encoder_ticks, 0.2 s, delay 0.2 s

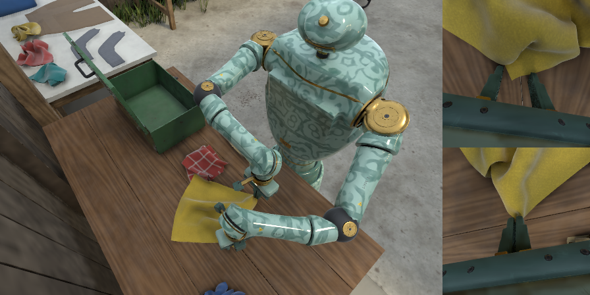R joints 99 -5 -98 88 -122 98 63, 413 102 67, 1 0 -100, 0 -100 0, 2. L joints 69 23 -57 79 101 -127 -20, 572 167 14, -1 1 -100, -95 31 1, 42. Torso joints 254. Base. Camera 737 328 863, -36 -47 -81, -78 62 -2
3177,1988,931,3045,657,3168,2765,2,2829,2314,1404,2945,3199,608,1820,42,254,0,0,2048

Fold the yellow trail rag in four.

3176,1988,931,3043,657,3168,2764,0,2824,2311,1406,2938,3188,617,1810,34,254,0,0,2048
